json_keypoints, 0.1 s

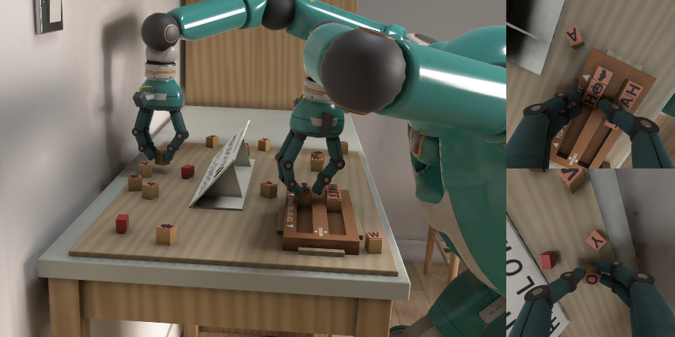R 627 -162 49, 0 0 -100, 90 -44 0, 17, tips 0 -17 145, 12 16 146, -12 19 147. L 374 79 60, 9 -5 -99, -97 -22 -8, 24, tips 0 20 146, 12 -21 147, -12 -19 146. Base. Camera 559 1097 382, -9 -96 -28, -100 8 3
{"right": {"points": [627.3, -161.5, 169.0, 610.4, -153.2, 49.0, 644.0, -169.8, 49.0], "thumb": [0.0, -17.0, 145.2], "index": [11.5, 15.9, 145.7], "middle": [-11.5, 19.2, 146.6]}, "left": {"points": [363.2, 85.5, 179.1, 352.8, 74.6, 58.0, 395.1, 84.3, 61.4], "thumb": [0.0, 20.3, 145.7], "index": [11.5, -21.4, 147.2], "middle": [-11.5, -19.2, 146.2]}, "base": [0.0, 0.0, 0.000]}

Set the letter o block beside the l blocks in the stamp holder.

{"right": {"points": [627.3, -161.5, 171.0, 616.9, -156.4, 51.0, 637.4, -166.6, 51.0], "thumb": [0.0, -15.0, 144.8], "index": [11.5, 16.5, 145.4], "middle": [-11.5, 15.4, 145.7]}, "left": {"points": [375.7, 94.7, 192.2, 362.7, 77.8, 71.4, 408.2, 100.4, 74.0], "thumb": [0.0, 24.2, 145.7], "index": [11.5, -24.3, 146.4], "middle": [-11.5, -22.3, 146.2]}, "base": [-0.1, 0.1, 0.000]}
